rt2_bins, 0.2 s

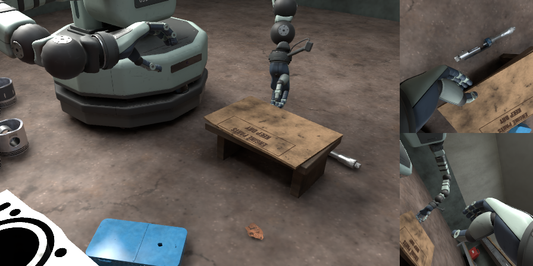R 449 -291 358, 31 72 -62, -8 67 74, 44, tips 13 11 105, 18 67 106, 3 68 105, -10 68 102. L 533 71 138, 30 -87 -39, -2 -42 91, 20, tips 13 -24 104, 18 -54 106, 3 -60 106, -10 -60 102. Camera 970 -806 624, -54 66 -53, 77 64 0

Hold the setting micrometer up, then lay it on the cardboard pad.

0 128 128 128 128 128 128 117 128 128 128 128 128 128 128 128 128 128 128 128 136 146 127 147 126 124 167 127 133 128 128 122 128 129 126 127 128 127 127
